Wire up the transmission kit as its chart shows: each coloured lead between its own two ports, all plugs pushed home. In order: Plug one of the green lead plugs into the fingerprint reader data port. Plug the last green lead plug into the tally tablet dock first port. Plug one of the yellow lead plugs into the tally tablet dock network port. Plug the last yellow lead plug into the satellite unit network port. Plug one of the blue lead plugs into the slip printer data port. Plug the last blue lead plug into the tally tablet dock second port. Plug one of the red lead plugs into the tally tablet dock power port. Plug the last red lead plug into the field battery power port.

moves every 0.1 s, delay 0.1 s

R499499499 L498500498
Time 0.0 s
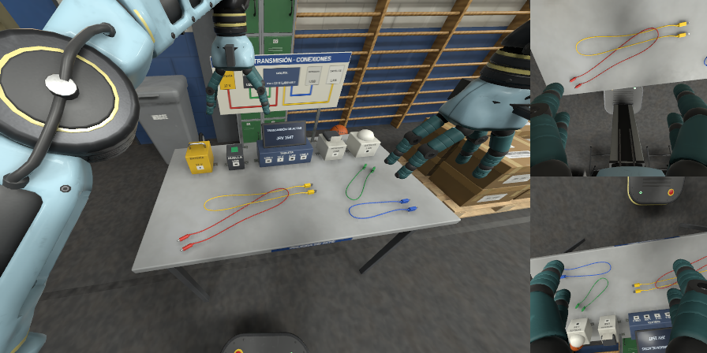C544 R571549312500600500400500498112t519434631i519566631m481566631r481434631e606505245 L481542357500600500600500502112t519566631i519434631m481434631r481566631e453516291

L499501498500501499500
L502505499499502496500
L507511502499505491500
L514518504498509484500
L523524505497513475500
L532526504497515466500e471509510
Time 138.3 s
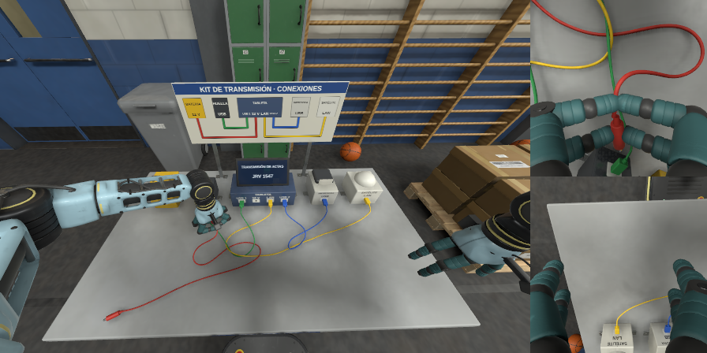C544 R604607292500600500400500498112t519434631i519566631m481567631r481434631e622555217 L460643337499600499409499460000t519505606i519494606m481489607r481510607e404561294

L573507518501538499500
L568515520501535500500
L551519525501526500500
L532520528501517499500
L513516527501508499500
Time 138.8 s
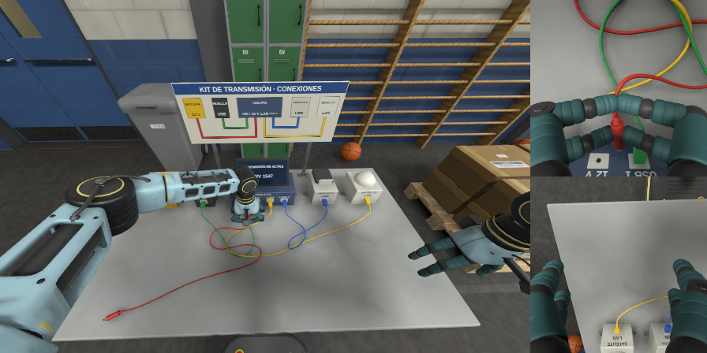C544 R604607292500600500400500498112t519434631i519566631m481567631r481434631e622555217 L484648345499600499400499501000t519505606i519494606m481489607r481510607e430567301

L503511522
L498506514
hold
hold
hold
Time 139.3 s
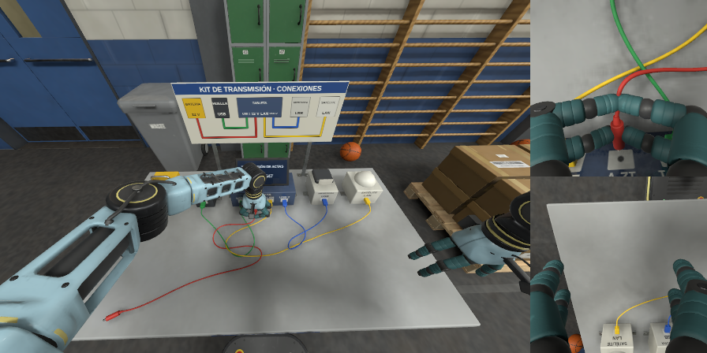C544 R604607292500600501400500498112t519434631i519566631m481567631r481434631e622555217 L487651353500600499400500506000t519505606i519494606m481489607r481510607e436570301

hold
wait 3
L498499499
hold
hold
hold
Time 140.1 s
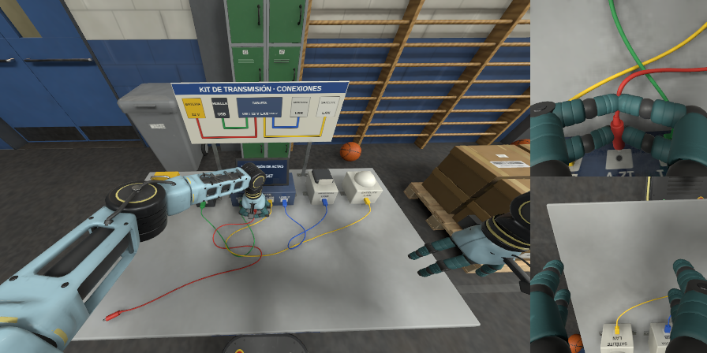C544 R604607292500600501400500498112t519434631i519566631m481567631r481434631e622555217 L486651353500600500400500505000t519505606i519494606m481489607r481510607e436570301

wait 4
L500500500
L500501502500499500500
L501501504501498500500
L501501506
L501500506
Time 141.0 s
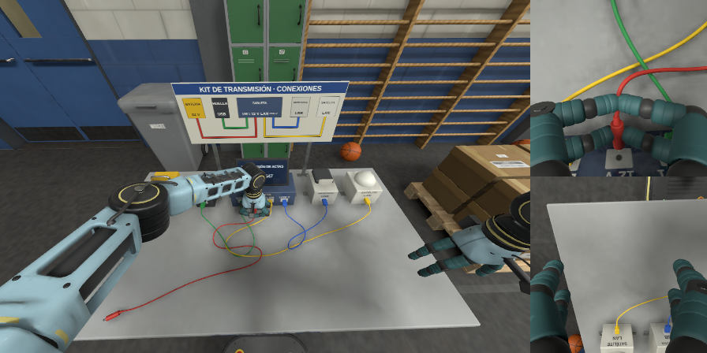C544 R604607292500600501400500498112t519434631i519566631m481567631r481434631e622555217 L487652354499600500400499504000t519505606i519494606m481489607r481510607e437571301

L500499506
L499499507
L499499507
L499500507
L499500506
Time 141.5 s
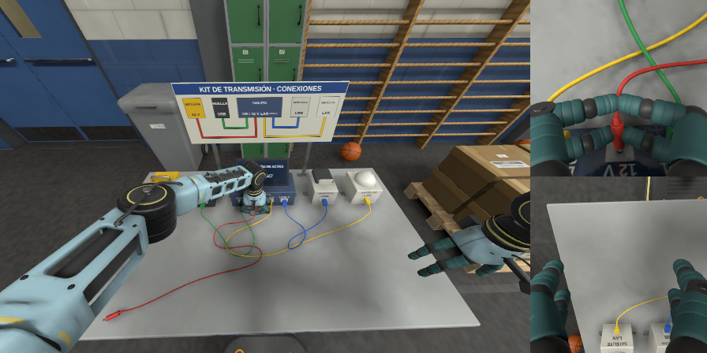C544 R604607292500600501400500498112t519434631i519566631m481567631r481434631e622555217 L487652357499600500400499504000t519505606i519494606m481489607r481510607e441571301

L499500507
L499500508
L498500509
L498500510
L498500511
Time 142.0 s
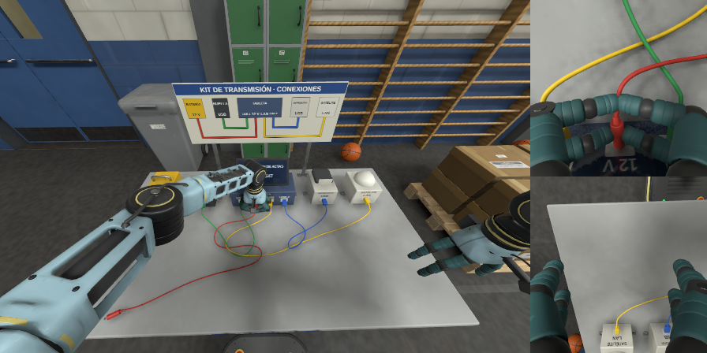C544 R604607292500600501400500498112t519434631i519566631m481567631r481434631e622555218 L487652361500600501400500504000t519505607i519495606m481489607r481510607e445572301

L498500511
L499500500
hold
hold
hold
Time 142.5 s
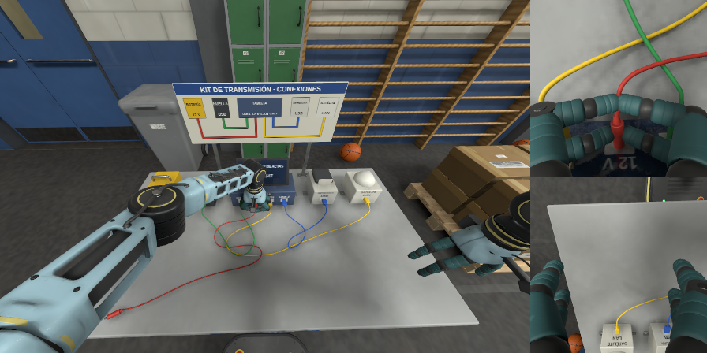C544 R604607292500600501400500498112t519434631i519566631m481567631r481434631e622555218 L487652360500600502400499504000t519505607i519495606m481489607r481511607e444572301

hold
hold
L499500498
L499500495
hold
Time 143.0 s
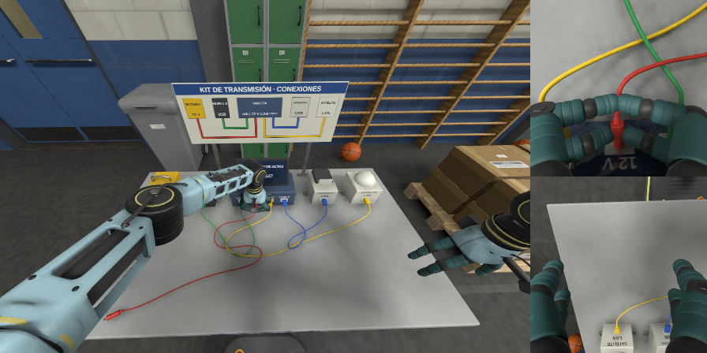C544 R604607292500600501400500498112t519434631i519566631m481567631r481434631e622555218 L487652360500600501400500504000t519505607i519495606m481489607r481511607e443572301

hold
hold
hold
hold
hold
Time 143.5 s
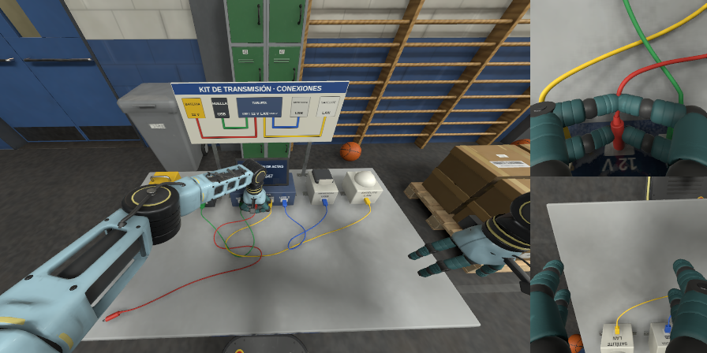C544 R604607291500600500400500498112t519434631i519566631m481567631r481434631e622555216 L487652359500600501400499503000t519505607i519495606m481489607r481511607e442572300

L499500499
L499500501
hold
hold
hold
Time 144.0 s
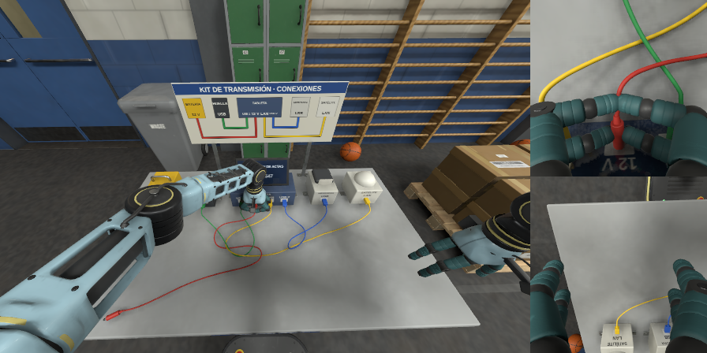C544 R604607292500600501400500498112t519434631i519566631m481567631r481434631e622555217 L487652360499600501400499504000t519505607i519495606m481489607r481511607e444572301

hold
Lt500492493i500513488m500515488r500485488
Lt500500498i500504496m500507495r500493495
Lt500509502i500492502m500498501r500503501
Lt500512502i500488502m500494502r500507502
Lt500512502i500487503m500493502r500507502
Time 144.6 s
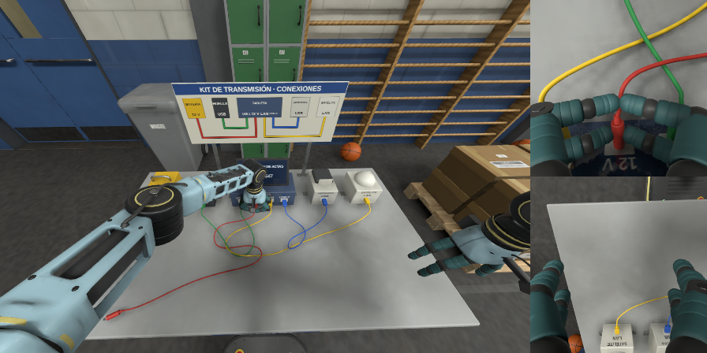C544 R604607292500600501400500498112t519434631i519566631m481567631r481434631e622555218 L487652360499600501400499504007t519512608i519489608m481486608r481514608e444572301

Lt500507501i500492502m500494502r500506502
Lt500502501i500497501m500498501r500502501
Lt500499500
hold
L499499499
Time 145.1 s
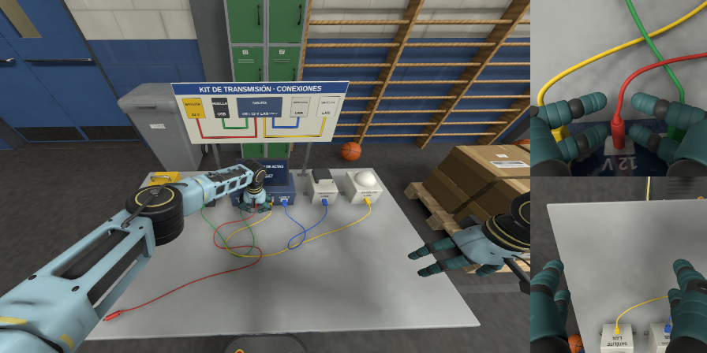C544 R604607292500600501400500498112t519434631i519566631m481567631r481434631e622555217 L487652360499600501400499504020t519518609i519482609m481482609r481518609e444572301

L499496499
L499492497
L499484495
L499475491
L498474491
L498481493
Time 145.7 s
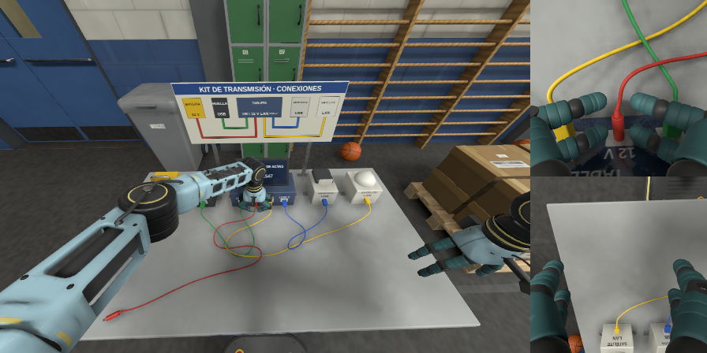C544 R604607292500600500400500498112t519434631i519566631m481567631r481434631e622555217 L487647358499600501400499504020t519518609i519482609m481482609r481518609e438569302

hold
hold
hold
hold
L490499489500494499500t500501500i500499500m500499500r500501500
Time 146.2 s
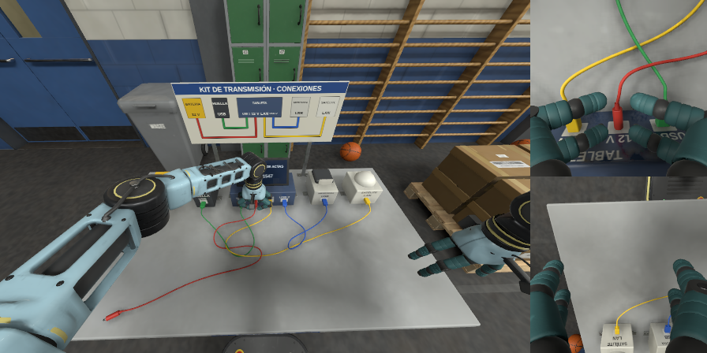C544 R604607292500600500400500498112t519434631i519566631m481567631r481434631e622555217 L487644357499600501400499504020t519518609i519482609m481482609r481518609e437568302

L480498479500487499500
L466498466500478500500e445491494
L456498456499471500500t500501500e437489489
L449498450499467500500
L447499447498465499500
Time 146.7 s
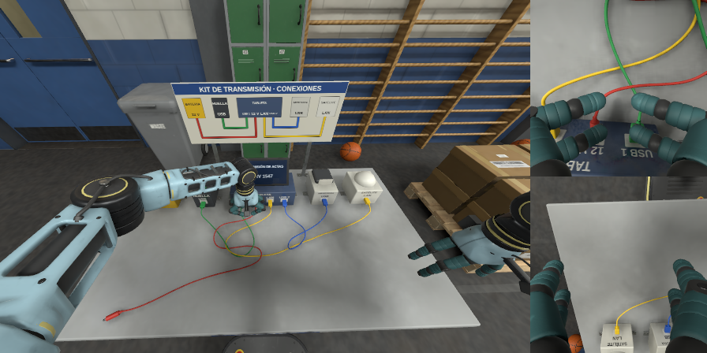C544 R604607292500600501400500498112t519434631i519566631m481567631r481434631e622555217 L476643347499600502402500479022t519519609i519481609m481481609r481519609e416564299

L446499447498464499500
L446500448498464499500
L445500448498464500500
L445500449498464500500
L445500449499463500500e451493451
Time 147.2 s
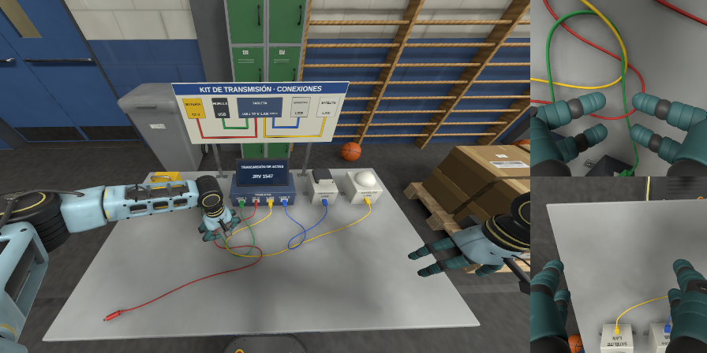C544 R604607292500600500400500498112t519434631i519566631m481567631r481434631e622555217 L453643324500600501428501431022t519519609i519481609m481481609r481519609e391563284

L444500449499463500500e453490445
L444500449499464500500
L444500450499464499500
L444500451499464499500
L443500451499464500500
